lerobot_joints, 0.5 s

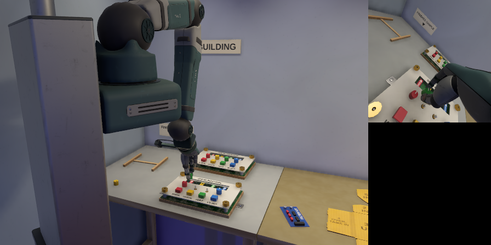R joints -31 73 124 -54 0, 380 209 82, 0 0 -100, 86 51 0, 5, tips 15 32 124, 16 60 126, 7 45 64. Torso joints 893. Base. Camera -223 -601 550, 56 79 -26, 81 -58 -1
{"j1.pos": -30.8, "j2.pos": 73.0, "j3.pos": 123.9, "j4.pos": -54.0, "j5.pos": 0.4, "grip.pos": 6, "thumb_x.pos": 14.8, "thumb_y.pos": 32.1, "thumb_z.pos": 124.0, "index_x.pos": 15.5, "index_y.pos": 60.0, "index_z.pos": 125.6, "middle_x.pos": 6.5, "middle_y.pos": 45.0, "middle_z.pos": 63.6, "t1.pos": 892.8, "forward.pos": 0.0, "left.pos": 0.0, "turn_left.pos": 0.0}

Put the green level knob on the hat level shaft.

{"j1.pos": -19.9, "j2.pos": 75.4, "j3.pos": 123.5, "j4.pos": -55.7, "j5.pos": 0.2, "grip.pos": 0, "thumb_x.pos": 17.0, "thumb_y.pos": 45.5, "thumb_z.pos": 120.2, "index_x.pos": 18.1, "index_y.pos": 47.0, "index_z.pos": 121.6, "middle_x.pos": 6.5, "middle_y.pos": 45.0, "middle_z.pos": 63.5, "t1.pos": 892.9, "forward.pos": 0.0, "left.pos": 0.0, "turn_left.pos": 0.0}
